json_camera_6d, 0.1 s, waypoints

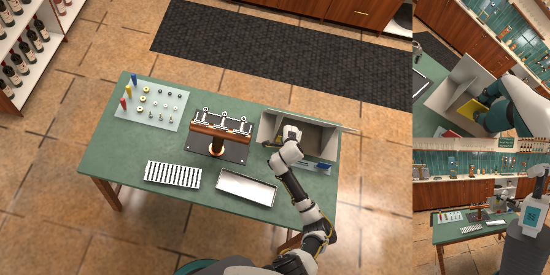R 342 4 1493, 5 25 97, 24 -94 23, 0, tips 15 38 124, 24 52 125, 6 53 125, -10 43 56, -22 42 51. Base. Camera 1552, 6 -45 -89
{"arm": {"position": [0.342, 0.004, 1.493], "rotation": [-0.970, -0.219, 0.102, 0.237, -0.944, 0.231], "gripper": 0.000, "thumb": [0.015, 0.038, 0.124], "index": [0.024, 0.052, 0.125], "middle": [0.006, 0.053, 0.125], "ring": [-0.010, 0.043, 0.056], "little": [-0.022, 0.042, 0.051]}, "base": [0.000, 0.000, 0.000]}

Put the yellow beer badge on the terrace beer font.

{"arm": {"position": [0.298, -0.017, 1.464], "rotation": [-0.970, -0.208, 0.124, 0.230, -0.951, 0.207], "gripper": 0.001, "thumb": [0.017, 0.054, 0.118], "index": [0.022, 0.043, 0.122], "middle": [0.006, 0.047, 0.121], "ring": [-0.010, 0.042, 0.056], "little": [-0.022, 0.042, 0.051]}, "base": [0.000, 0.000, 0.000]}
